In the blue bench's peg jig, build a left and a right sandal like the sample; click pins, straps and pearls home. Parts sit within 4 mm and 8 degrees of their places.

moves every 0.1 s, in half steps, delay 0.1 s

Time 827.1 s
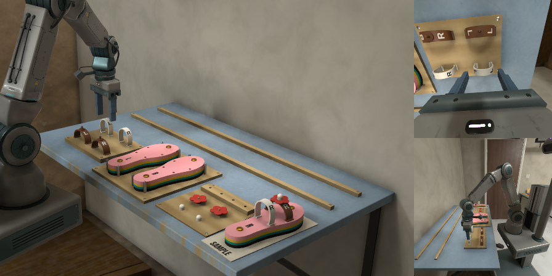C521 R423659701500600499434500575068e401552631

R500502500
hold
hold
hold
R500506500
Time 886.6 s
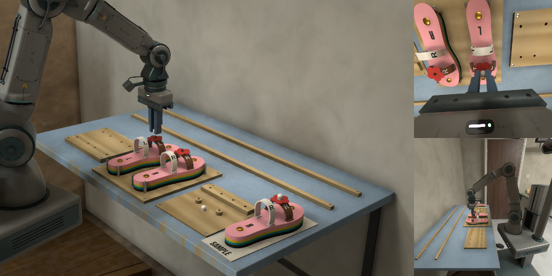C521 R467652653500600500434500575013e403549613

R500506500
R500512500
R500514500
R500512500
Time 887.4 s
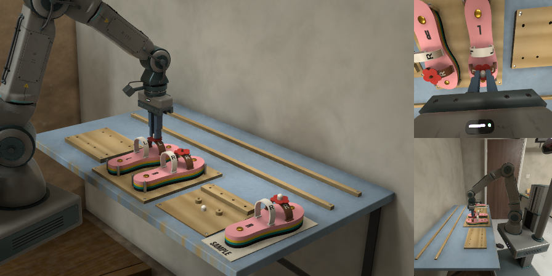C521 R467656653500600500434500575013e404550613

R500510500
R500514500
R500516500
R500520500
R500522500
hold
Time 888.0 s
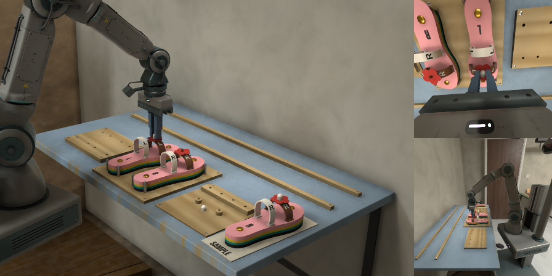C521 R467656653501600500434500575013e405550613

R500518500
R500510500
R500500500
hold
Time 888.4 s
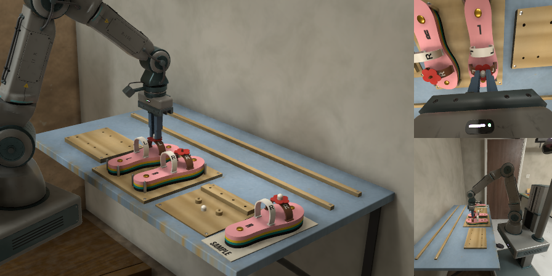C521 R467656653500600500434500575013e405550613

R500498500
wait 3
R500500500500500500510
hold
R500498500
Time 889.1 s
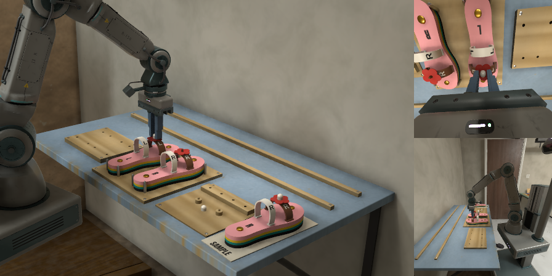C521 R467656653500600500434500575023e404550613

R500486500
R502474494500500500503
R516474465
R533480433
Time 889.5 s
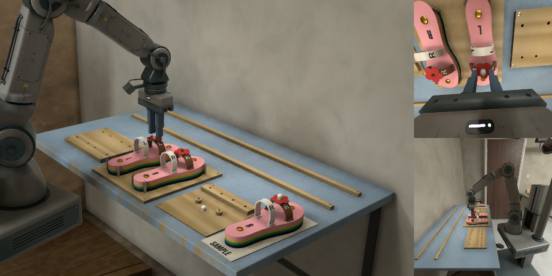C521 R467653653500600500434500575026e403549613

R545488412
R550494403
R551500399
R549502398e526506473
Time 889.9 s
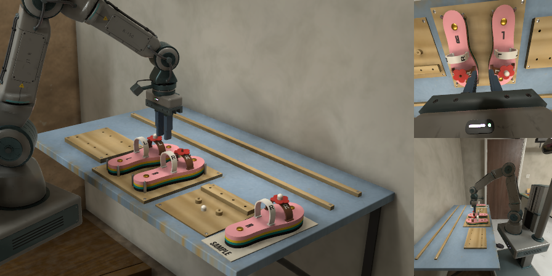C521 R476650636500600500434500575026e403549609

R549502398
R551504399
R551508401
R551512401
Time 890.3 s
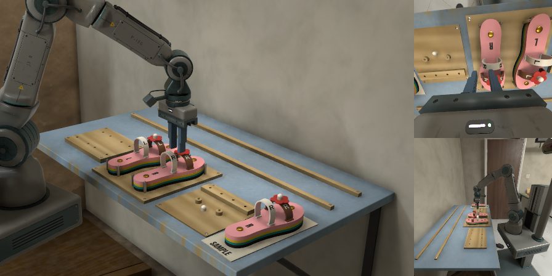C521 R486651614500600500434500575026e409551603

R549518400
R548526402
R545540410
R542550421
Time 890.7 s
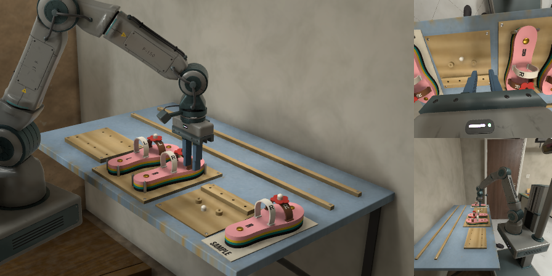C521 R496654593500600500434500575026e419555597

R530556443
R519552464
R508542484
R502528494
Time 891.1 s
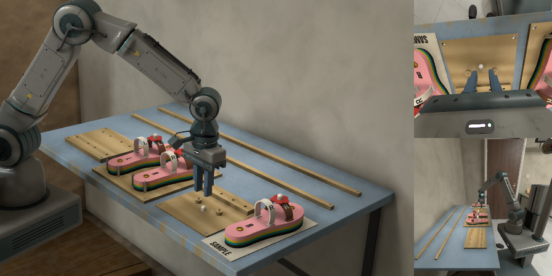C521 R503666580499600500434500575026e429561592

R498516499
R500506500
hold
hold
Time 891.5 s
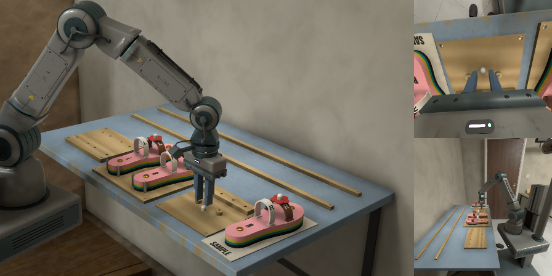C521 R503670579500600500434500575026e431562591

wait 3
R500504500
R502512501
R502520501
R501522503
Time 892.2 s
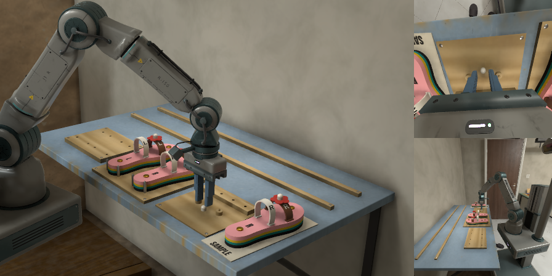C521 R503671579500600500434500575026e431563591

R500520500
R500514500
R500506500500502500500
R500502500
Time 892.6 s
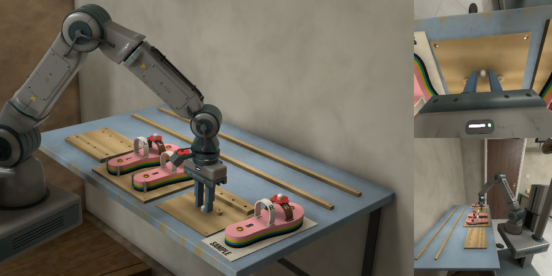C521 R503675579500600500434500575026e433564590

hold
R500500500500500500474
hold
hold
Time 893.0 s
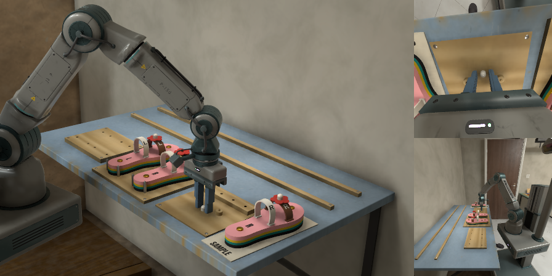C521 R503675579500600500435500576015e434564591

hold
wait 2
R500488500
R499474504
R494454519
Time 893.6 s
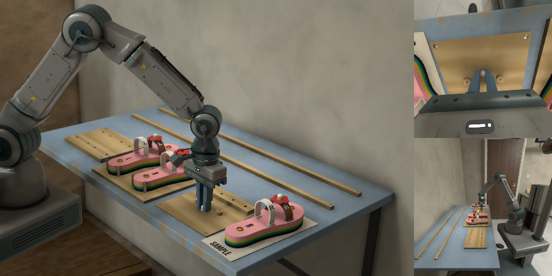C521 R503674579500600500435500576013e433564591

R488442536
R479440561
R475448578
R472460590
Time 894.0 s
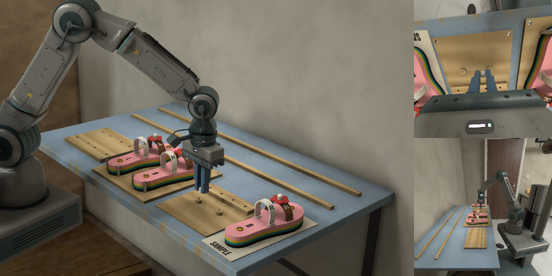C521 R501663587500600500435500576013e426559595

R468468593
R468472595
R470472595
R471474592
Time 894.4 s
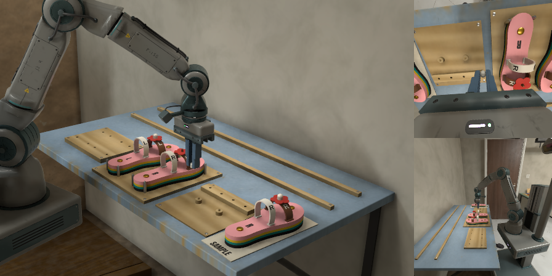C521 R495656606500600500435500576013e418554602

R471478585
R476486570
R484494552
R491504533e499500502
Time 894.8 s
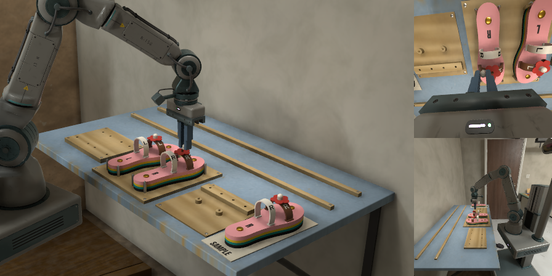C521 R489651624500600500435500576013e413552607

R494508519e503502497
R497508508
hold
hold
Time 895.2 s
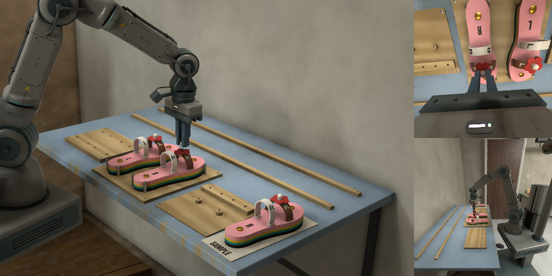C521 R488652629500600500435500576013e413552607

hold
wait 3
R500504500
R500506500
R498512499
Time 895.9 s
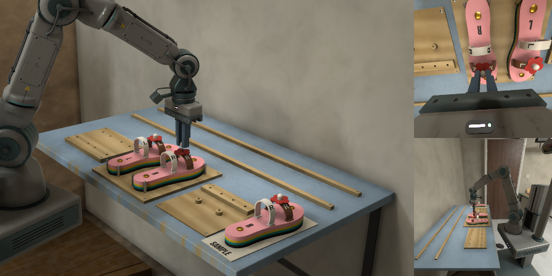C521 R488653629500600500435500576013e413552607

R498514499
R500512500
R502508501
R500506500
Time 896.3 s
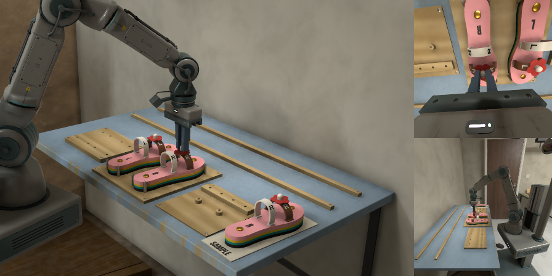C521 R488655629500600500435500576013e414553608

R500508500
R500508500
R500510500
R500514500
R500518500
R500520500
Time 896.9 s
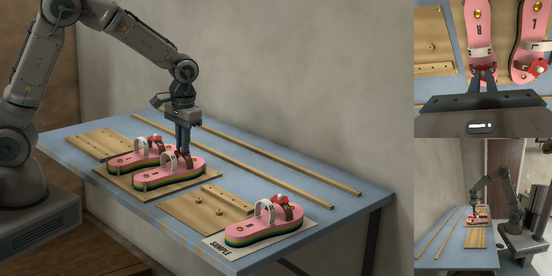C521 R488656629500600500435500576013e415553608

R500522500
hold
R500520500
R500510500
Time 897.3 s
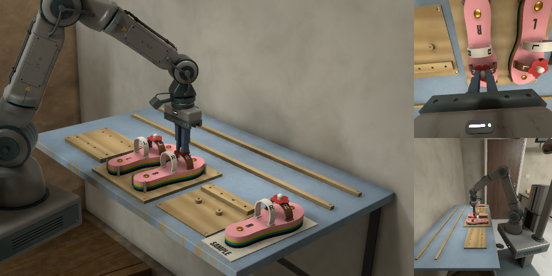C521 R488656629500600500435500576013e415553608

R500500500
hold
R500498500
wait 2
R500498500498500499510
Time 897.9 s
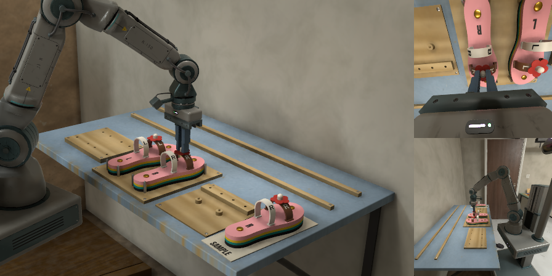C521 R488656629500600500435500576013e415553608

hold
hold
hold
R498494499
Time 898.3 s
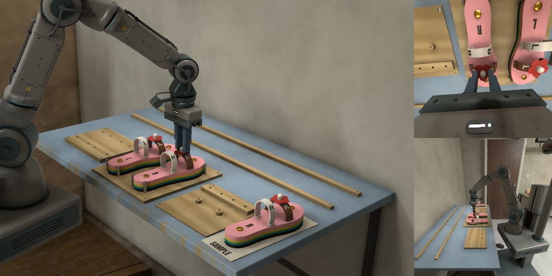C521 R488656629500600499435501576023e415553608

R498484499
R496462501
R490438505
R480420508500500500540
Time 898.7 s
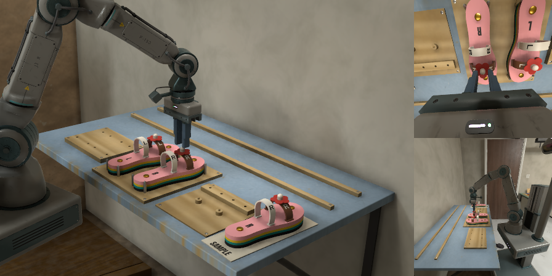C521 R487650629500600499435501576023e413552608

R473416512500500500540
R473422512500500500540
R475438511499500502540
R481458506499500502536
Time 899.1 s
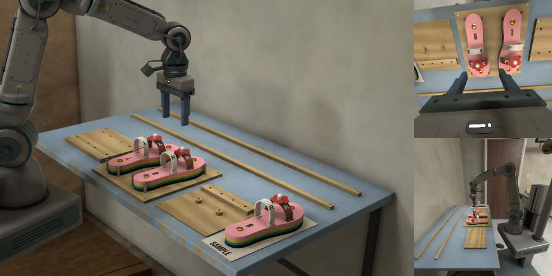C521 R482635631501600499435501576074e402549607

R488474504
R493484502
R497492501
hold
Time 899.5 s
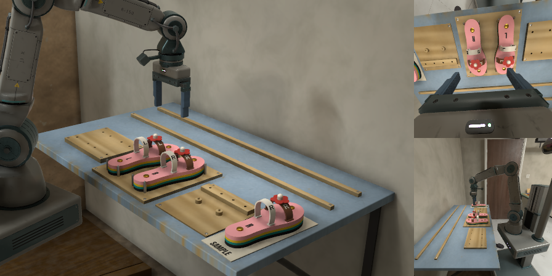C521 R479628632500600499435501576110e398548607

hold
hold
hold
hold
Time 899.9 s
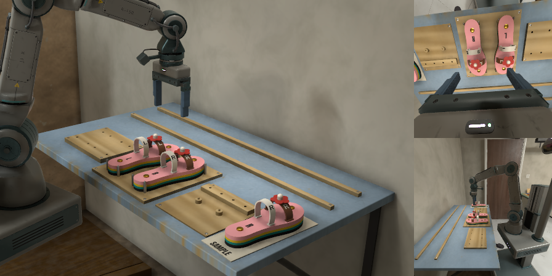C521 R479628632500600499435501576110e398548607

hold
hold
hold
hold
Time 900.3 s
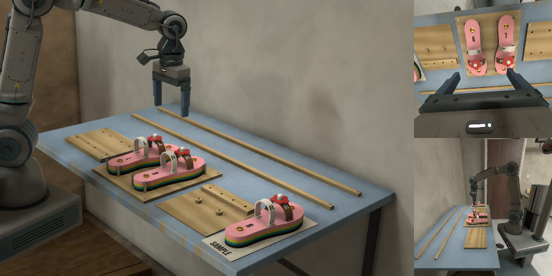C521 R479628632500600499435501576110e398548607

done
